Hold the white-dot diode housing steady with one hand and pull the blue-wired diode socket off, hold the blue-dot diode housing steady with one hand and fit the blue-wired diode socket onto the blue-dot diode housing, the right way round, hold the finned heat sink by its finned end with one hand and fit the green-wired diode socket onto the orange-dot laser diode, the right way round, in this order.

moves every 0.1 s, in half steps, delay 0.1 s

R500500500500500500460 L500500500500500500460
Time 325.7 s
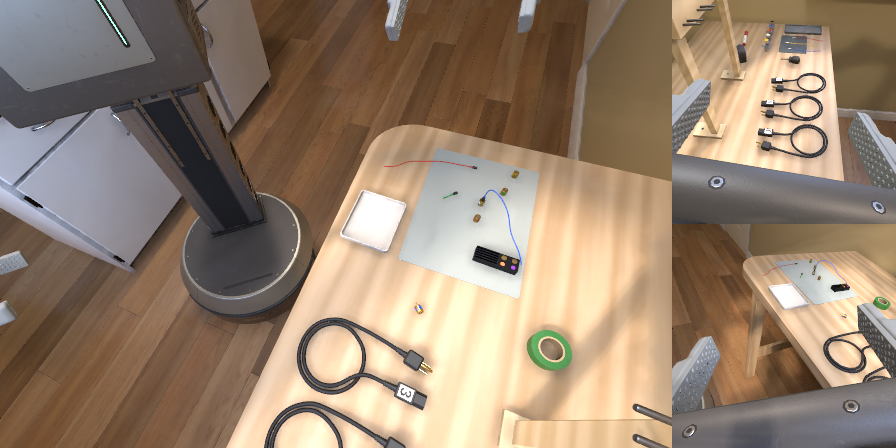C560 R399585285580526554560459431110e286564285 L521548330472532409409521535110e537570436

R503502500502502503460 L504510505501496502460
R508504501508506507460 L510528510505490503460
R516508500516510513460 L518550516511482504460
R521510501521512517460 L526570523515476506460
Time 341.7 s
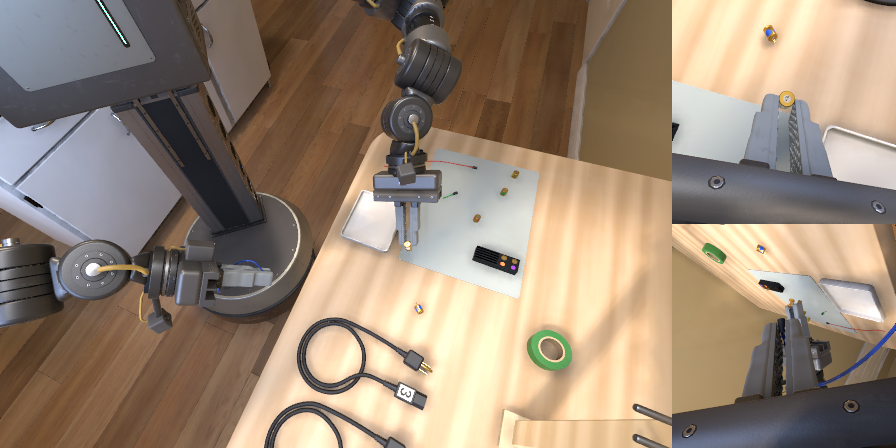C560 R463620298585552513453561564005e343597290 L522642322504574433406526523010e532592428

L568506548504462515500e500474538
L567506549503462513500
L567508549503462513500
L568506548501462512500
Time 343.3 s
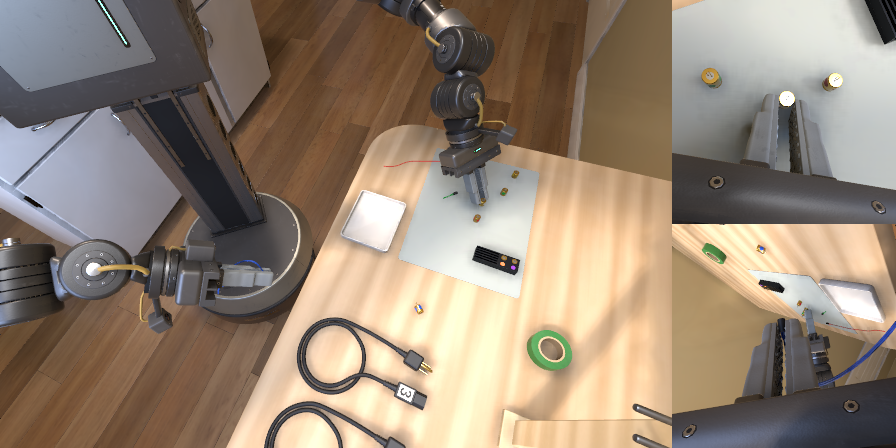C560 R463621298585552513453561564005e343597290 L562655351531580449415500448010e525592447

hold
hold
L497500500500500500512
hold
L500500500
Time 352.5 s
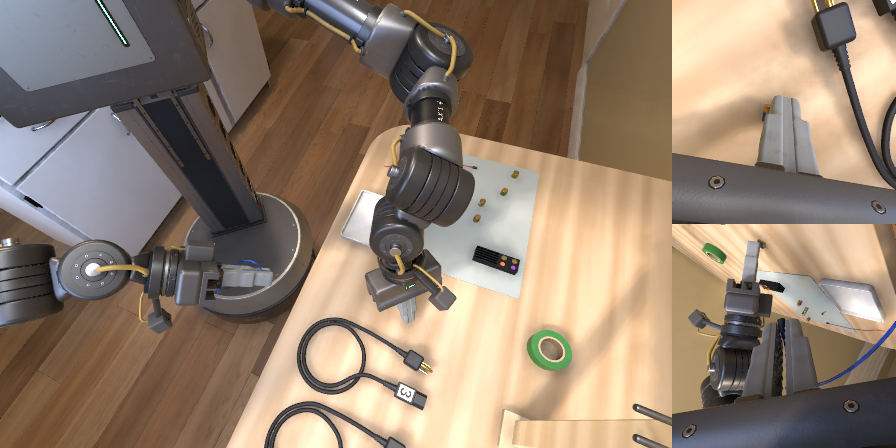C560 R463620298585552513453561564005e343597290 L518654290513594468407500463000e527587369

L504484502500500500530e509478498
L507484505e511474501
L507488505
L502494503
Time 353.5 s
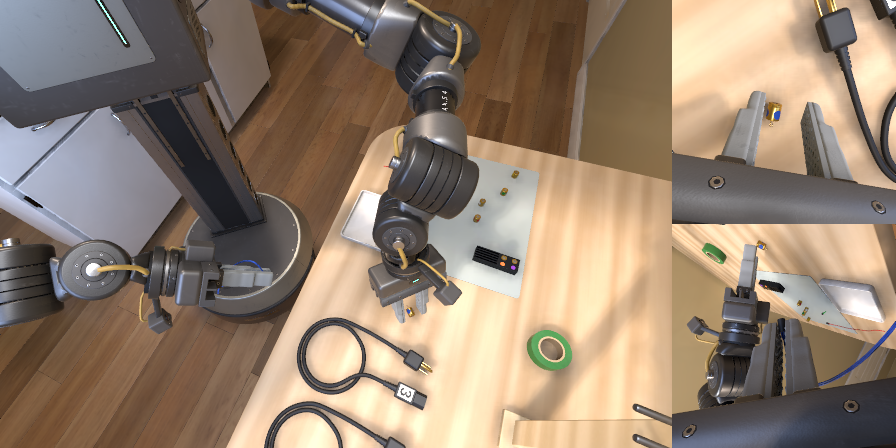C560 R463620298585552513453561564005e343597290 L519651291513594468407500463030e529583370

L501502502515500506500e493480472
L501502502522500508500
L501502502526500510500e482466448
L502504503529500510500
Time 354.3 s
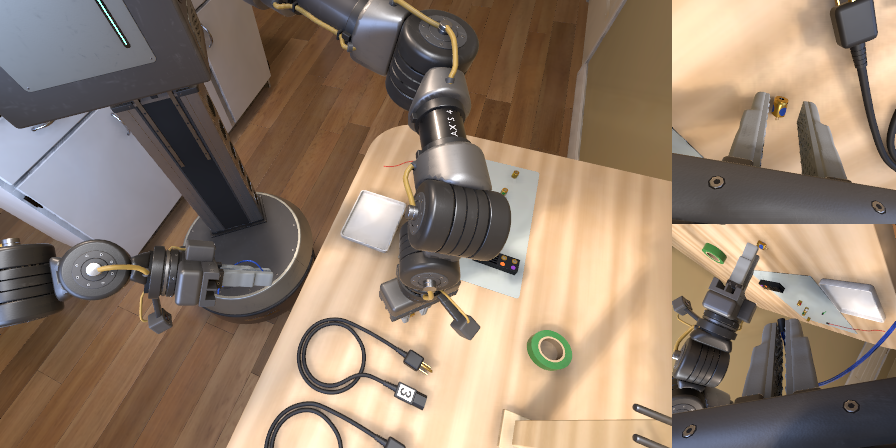C560 R463620298585552513453561564005e343597290 L520652291501600495407499463024e522573353

L503518500511500504500
L501524502507500502500e481502482
L501522502e491500492
L500512500
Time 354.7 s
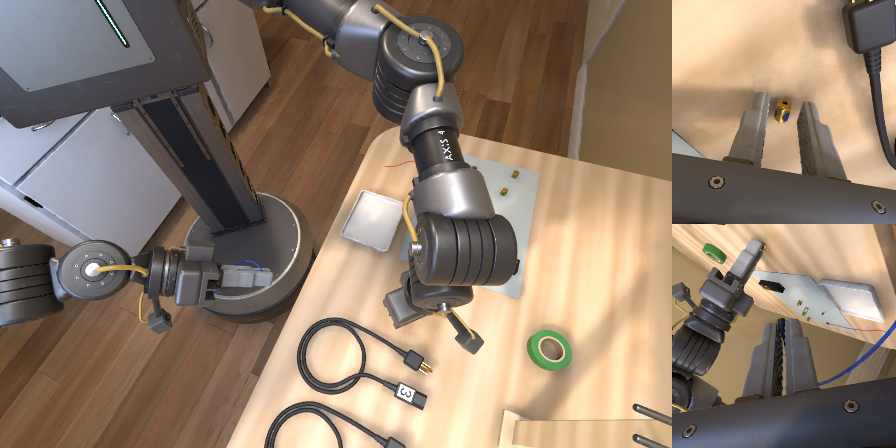C560 R463621298585552513453561564005e343597290 L520656292497600505407499463024e517571345

L498504501
hold
L500500500500500500476
hold
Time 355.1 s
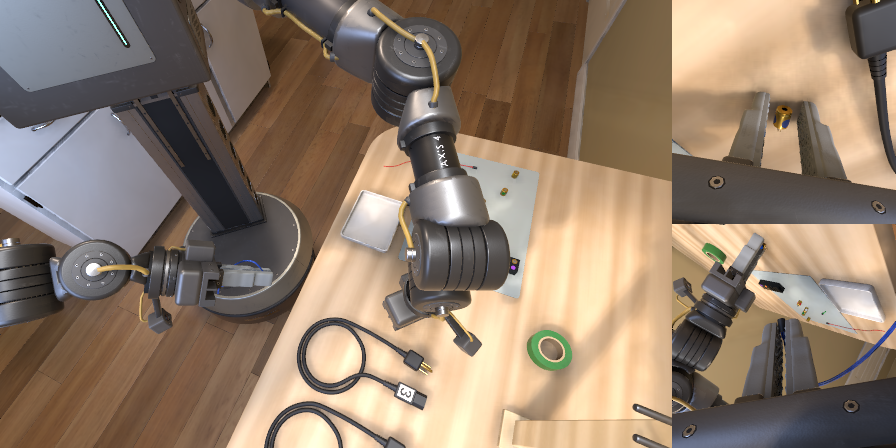C560 R463620298585552513453561564005e343597290 L520657292497600505407499463024e516571345

hold
hold
hold
hold
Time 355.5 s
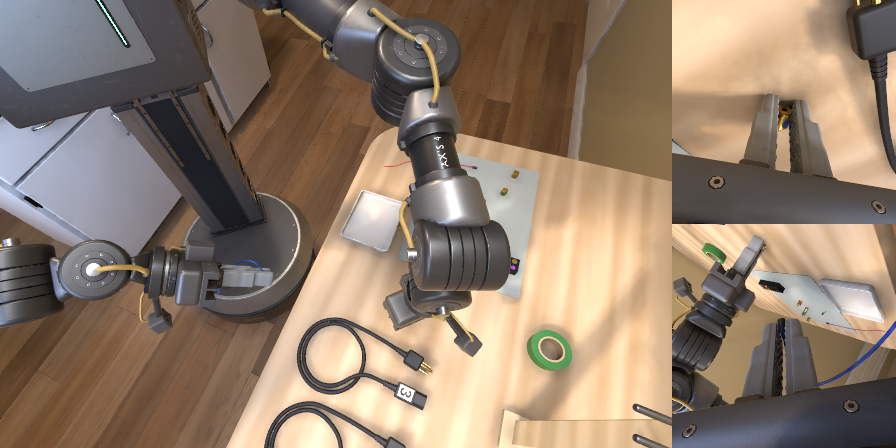C560 R463621298585552513453561564005e343597290 L520657292497600505407499463010e516571345

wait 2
R499502498493498501500 L500478500
R499506496483496501500 L496456498497498500500e516464508
R499508493473494501500 L479440489491496505500e525450516
R498512491467494500500 L457440481486492511500e526452520
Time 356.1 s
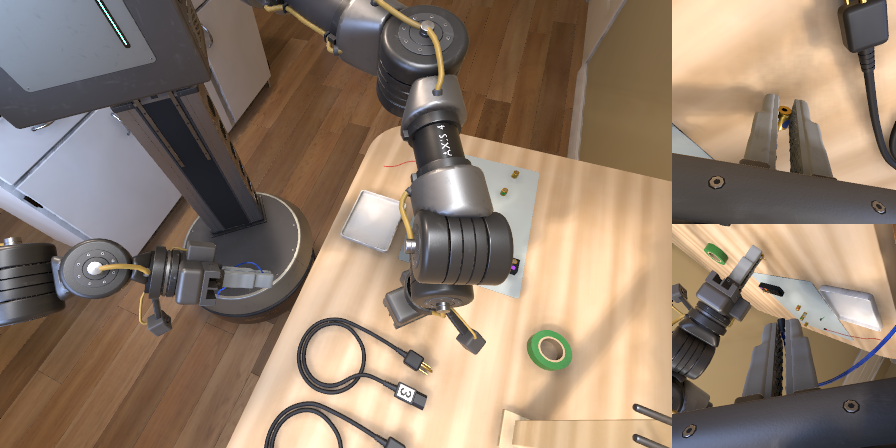C560 R463621297584553510452566558005e343596289 L519652291497600504408499462010e517567345

R499512488464494500500 L436456471480488516500e526468530
R499514488463492501500 L423474464473486521500e528492529
R499512488462492504500 L418484460473486524500e523512535
R500512490462492504500 L419484459471486525500e520524532
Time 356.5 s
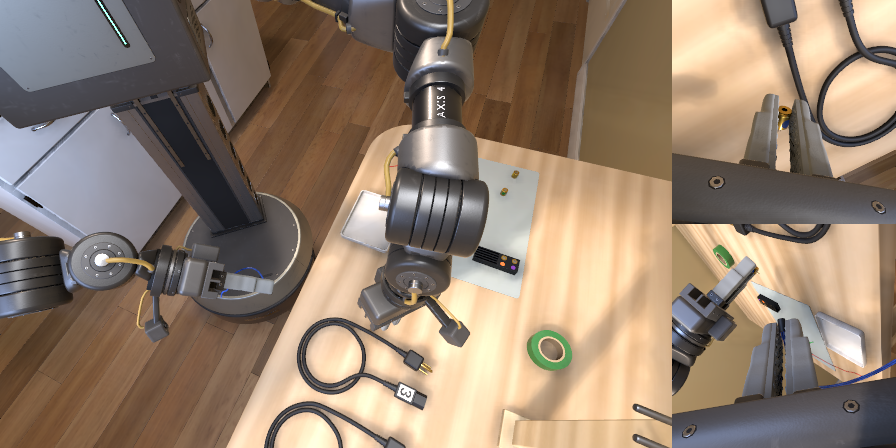C560 R462624295584555501449578536005e343595289 L506643285486598487412482456010e523561351

R500512490461490505500 L419482459470486524500e518526529
R499512488461490505500 L419482459471486521500
R499512488462490507500 L425482463473486521500
R499512488462490507500 L431482465475486520500
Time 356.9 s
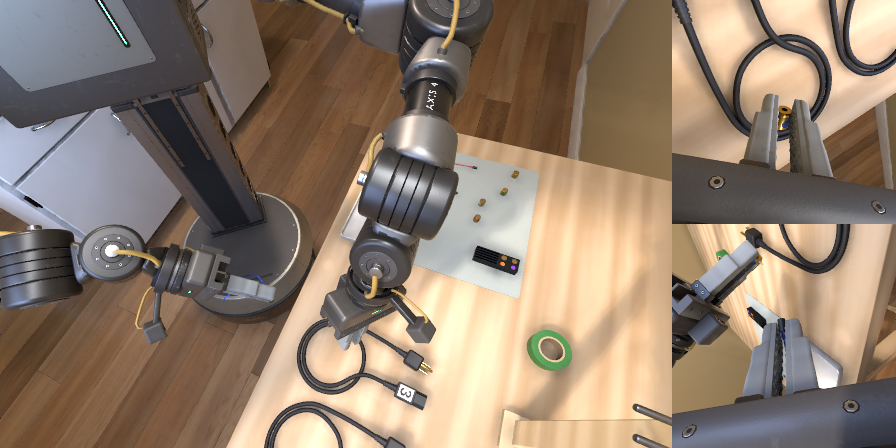C560 R462627292582557491444582510005e343593288 L489640276474590466421460454010e526565356

R499512488463490509500 L442486469478488517500
R497512490463492509500 L452488474481492515500
R497512490463492509500 L462490481486494511500
R497514490463490511500 L472492487489494509500
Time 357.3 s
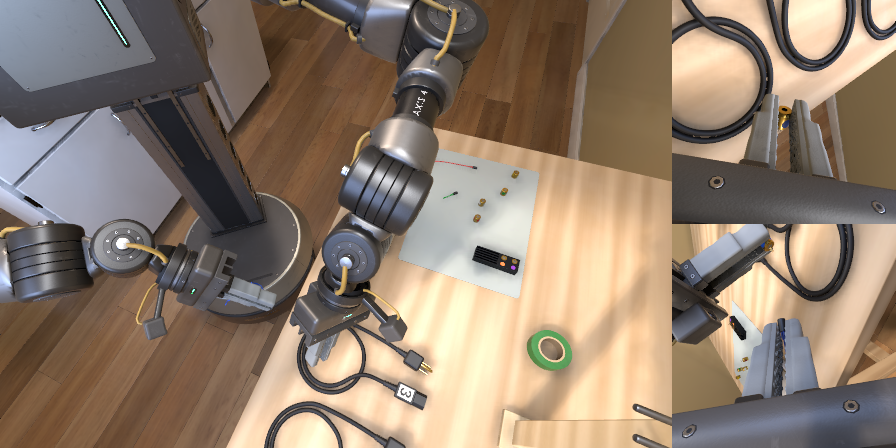C560 R462629290579558481440578484005e344591287 L478637270467581452430444455010e527571359

R499512488464490513500 L484496492
R499512488464490513500
R499512488464490513500
R499512488466490514500
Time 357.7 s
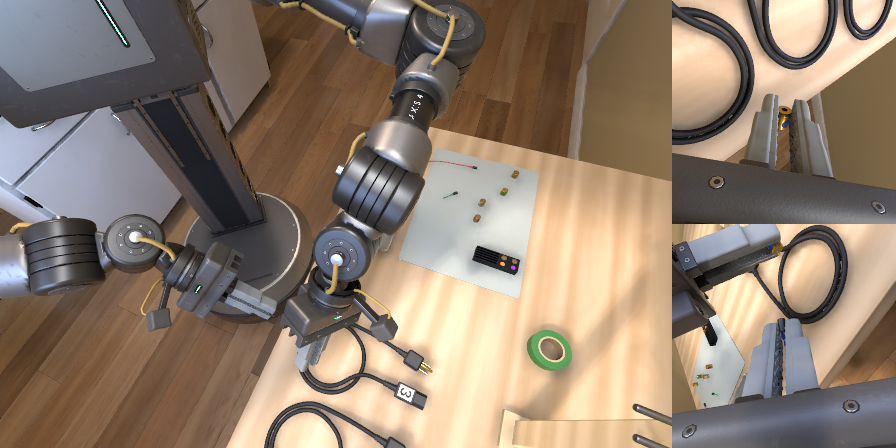C560 R462632288576558471435565460005e346588286 L475636269466578448433441455010e527573359

R497512490466490514500
R497512490465490517500
R497512490465490517500
R500510487467492516500e527472499
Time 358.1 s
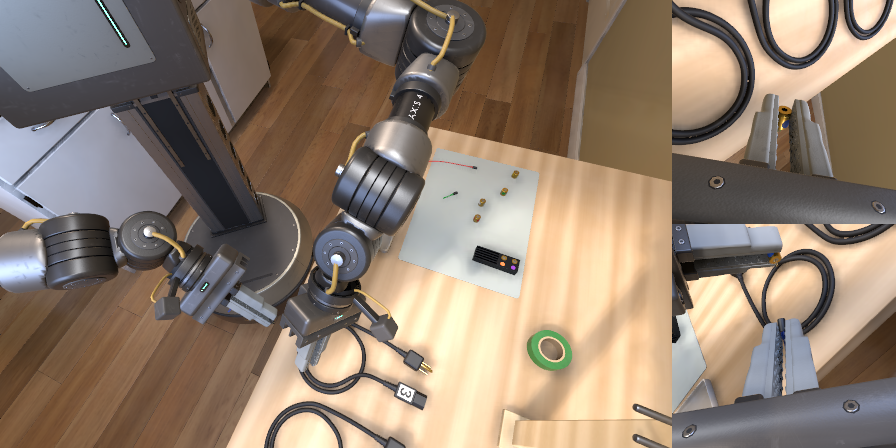C560 R461635285572558462433545441005e350584286 L475636269466578448433441455010e527573359

R503512485470492516500
R511512481474492515500
R525512473482494509500
R534510466489498506500
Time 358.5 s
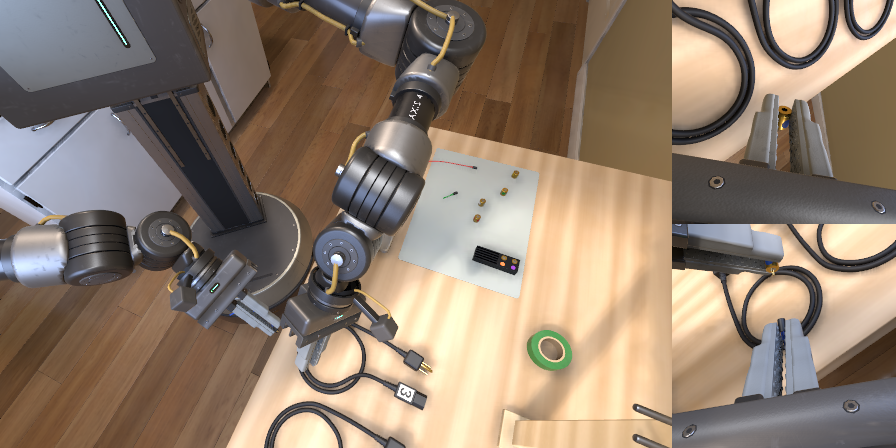C560 R463637282569557455433525430005e355579286 L475636269466578448433441455010e527573359

R532510470
R525506477
R513502487
hold
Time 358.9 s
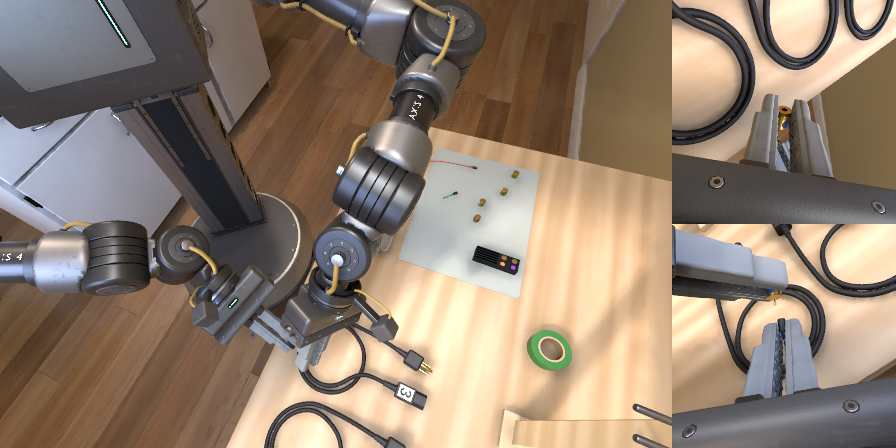C560 R469639276568557453433521429005e362579289 L475636269466578448433441455010e527573359

hold
hold
hold
hold
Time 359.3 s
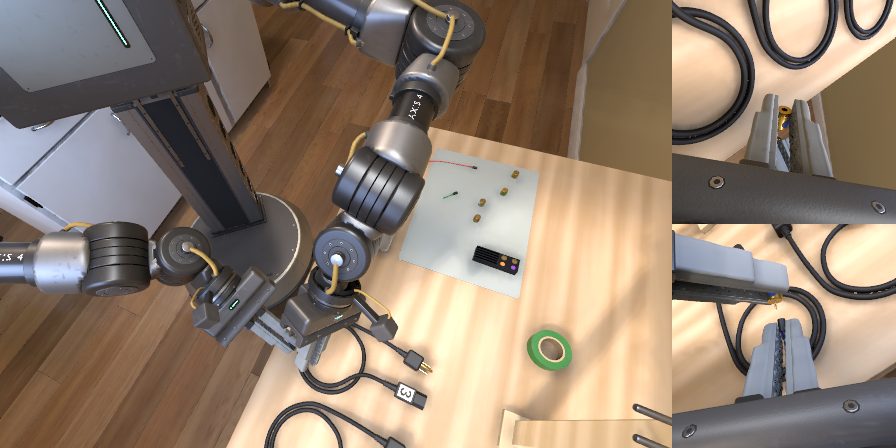C560 R469639276568557453433522429005e362579289 L475636269466578448433441455010e527573359

hold
hold
hold
hold
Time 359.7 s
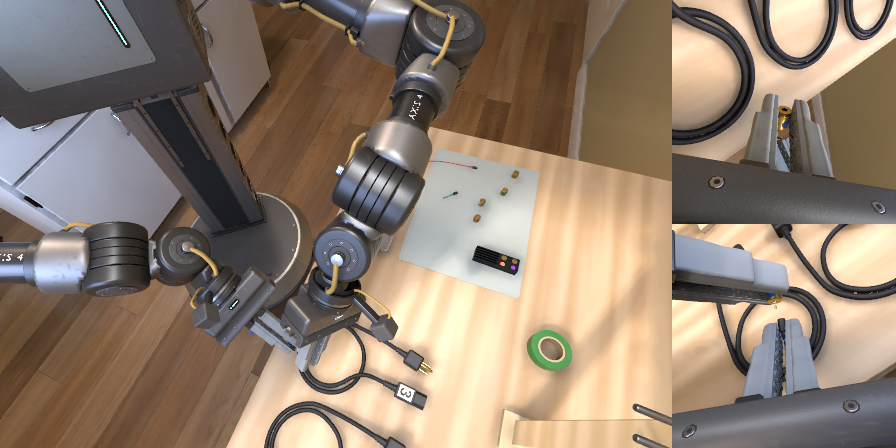C560 R469639276568557453433522429005e362579289 L475636269466578448433441455010e527573359

hold
hold
hold
R500500500
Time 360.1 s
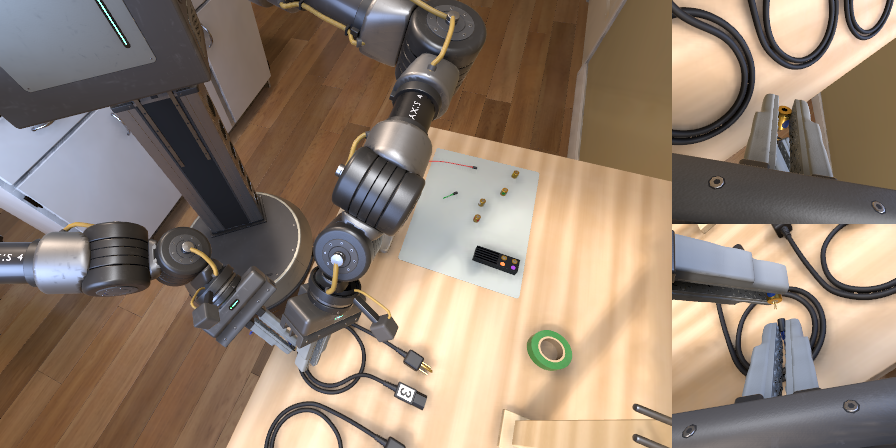C560 R469639276568557453433522429005e362579289 L475636269466578448433441455010e527573359

hold
R501500502500498500500
R503500500500498497500
R504500499
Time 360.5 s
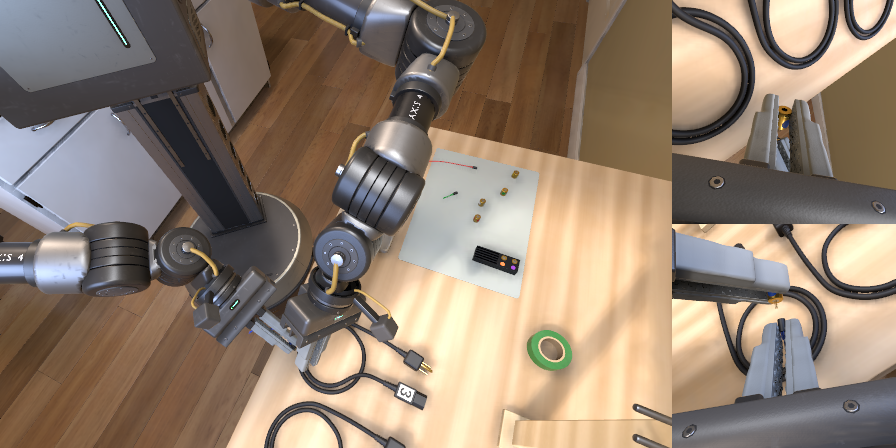C560 R470639276568557454433522429005e362579289 L475636269466578448433441455010e527573359

R506498498502500496500
R506498498
R503498498
hold
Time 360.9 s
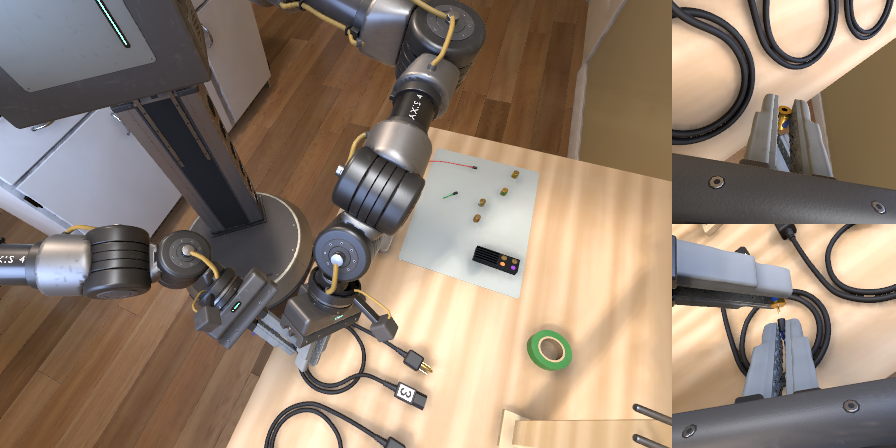C560 R471639275569556454434524429005e362579289 L475636269466578448433441455010e527573359

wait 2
R500498497
hold
R500498497
hold
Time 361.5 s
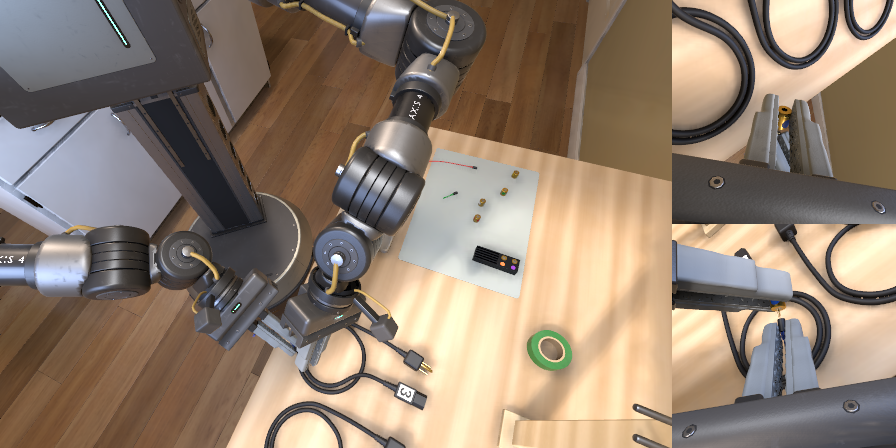C560 R471638275569555454434524429005e362579289 L475636269466578448433441455010e527573359

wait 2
R502500499
hold
R503498498
R503498498
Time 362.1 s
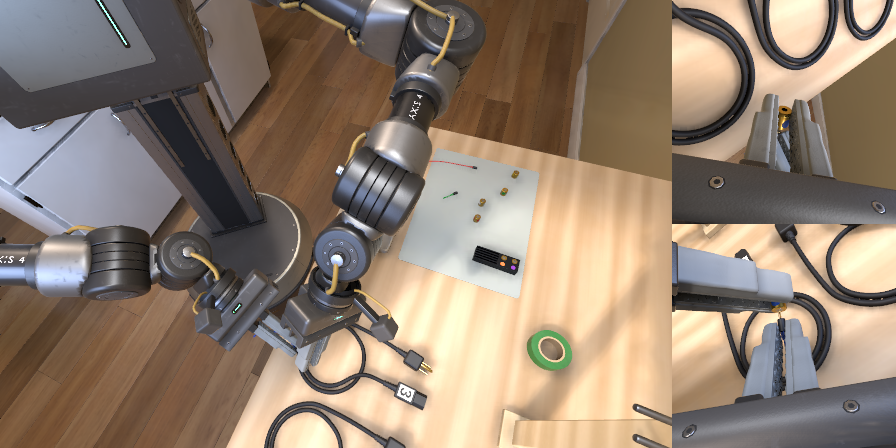C560 R471638275569555454434524429005e362579289 L475636269466578448433441455010e527573359

R502498496
R502498496
hold
hold
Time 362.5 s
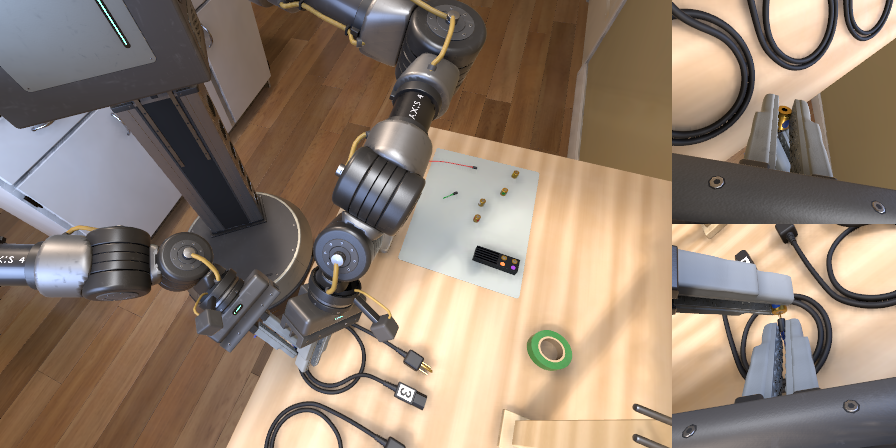C560 R472638274569556454434524429005e363579289 L475636269466578448433441455010e527573359

L497500502
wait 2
R503500498501502502500
R503498498502506503500
R505498496504506502500
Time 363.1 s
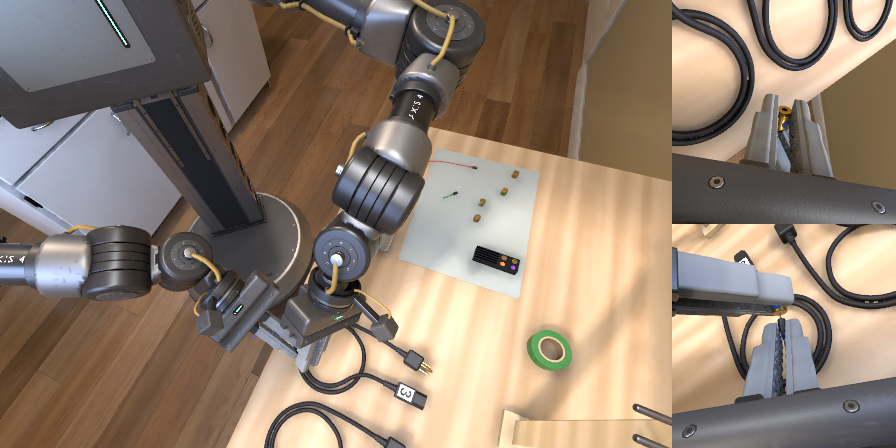C560 R472638274568557454433524430005e363579289 L475636268466578448433441455010e527573359

R505498496503506500500
R503498495499500498500
R502500496495492497500
R501500494492488496500
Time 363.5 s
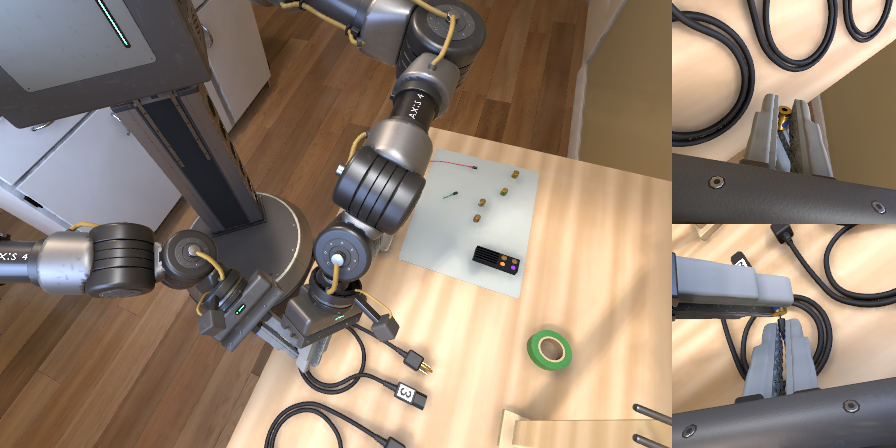C560 R472638274568557454432524431005e364579290 L476636268466578448433441455010e527573359

R502498496492490496500
R502498496497494500500
R503498498504500505500
R503498498507502505500
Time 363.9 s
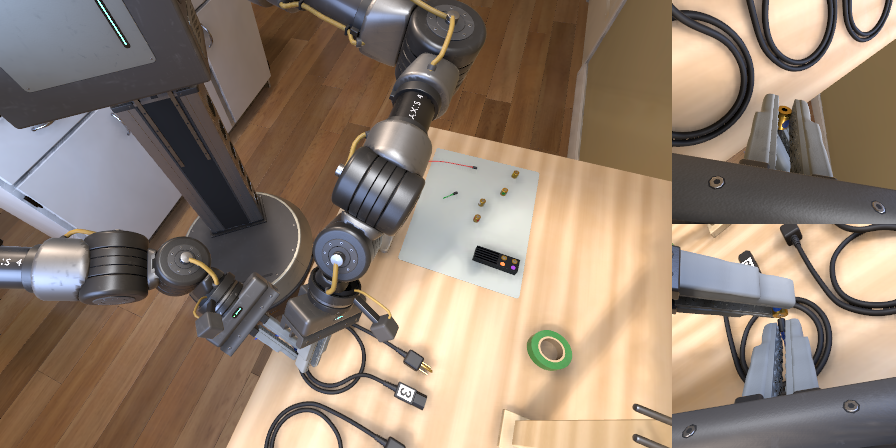C560 R472638273571555456437522426005e362578289 L476636268466578448433441455010e527573359

R503498498507504505500
R503500498502504499500
R503500498495506494500
R503500498493508491500
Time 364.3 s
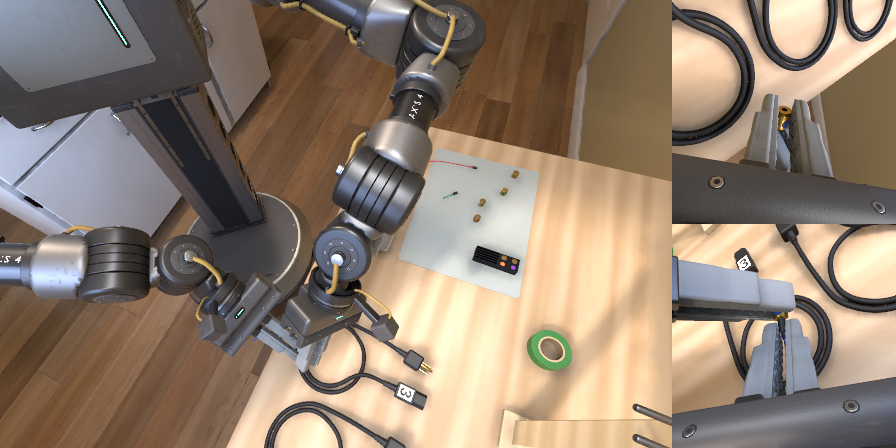C560 R473638273569557456435523428005e364577289 L476636269466578448433441455010e527573359

R503500498493508491500
R502500499496504495500 L497500502498500501500
R502498499501500502500
R502498499504496505500
